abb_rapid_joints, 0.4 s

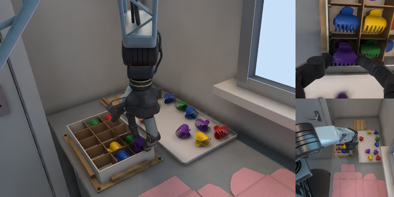R joints 52 37 53 125 -40 36 -32, 577 -50 76, 2 11 -99, 50 86 10, 44, tips 0 -34 175, 30 120 161, 0 33 178, -30 118 163. Torso joints 459. Base. Camera 47 -392 527, 77 45 -46, 47 -88 -8
MoveAbsJ [51.9,37.0,52.6,125.2,-39.7,36.4,-32.3], vmax, fine, tool0;
g_MoveTo 43.6;
Set_thumb [0.0,-34.3,175.5];
Set_index [30.3,120.1,160.8];
Set_middle [0.0,32.7,178.2];
Set_ring [-30.3,118.4,162.5];
Set_torso [458.9];
Set_base [0.0,0.0,0.0];

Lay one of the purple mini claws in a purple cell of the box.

MoveAbsJ [52.1,36.9,52.8,125.2,-39.6,36.5,-32.5], vmax, fine, tool0;
g_MoveTo 46.1;
Set_thumb [0.0,-35.3,175.5];
Set_index [30.3,119.3,160.8];
Set_middle [0.0,33.6,178.2];
Set_ring [-30.3,118.5,162.0];
